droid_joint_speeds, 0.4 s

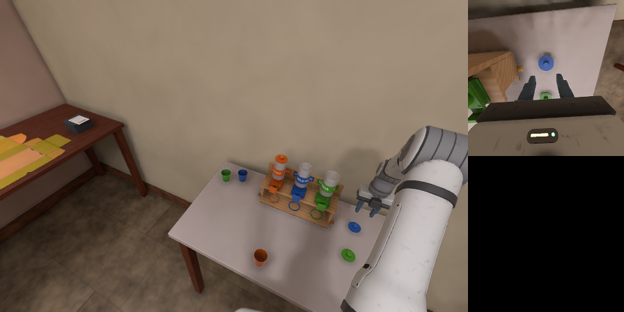R joints 25 52 87 0 42 -9, 609 -259 124, -1 0 -100, -27 -96 0, 42. Torso joints 576. Base. Camera 7 166 856, 75 14 -65, 19 -98 0

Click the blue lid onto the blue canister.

[0.00, 0.19, -0.05, 0.00, -0.14, 0.00, 0.62, 0.000, 0.000, 0.000, 0.000]
